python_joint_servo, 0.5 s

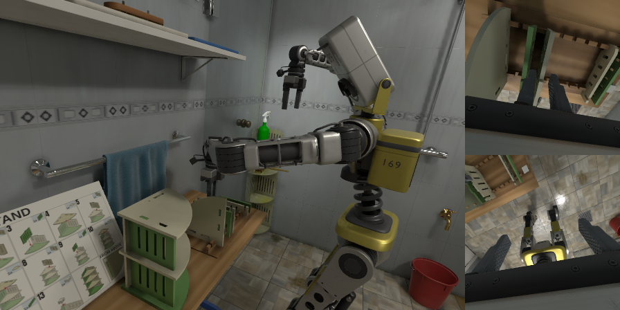R joints 147 24 -110 95 -39 94 -117, 348 -78 520, 0 0 -100, 0 -100 0, 110. L joints 76 44 -87 87 80 -83 55, 491 235 157, 0 0 -100, 21 -98 0, 21. Torso joints 448. Base. Camera -108 928 602, 57 -77 -28, -79 -61 8
right.servo_j([2.564, 0.422, -1.912, 1.655, -0.684, 1.647, -2.037])
right.gripper.move(0.110)
left.servo_j([1.323, 0.774, -1.520, 1.523, 1.401, -1.440, 0.967])
left.gripper.move(0.021)
torso.move(0.448)
base.move(0.000, 0.000, 0.000)

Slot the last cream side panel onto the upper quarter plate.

right.servo_j([2.562, 0.422, -1.912, 1.653, -0.684, 1.647, -2.038])
left.servo_j([1.287, 0.759, -1.528, 1.497, 1.377, -1.403, 0.972])
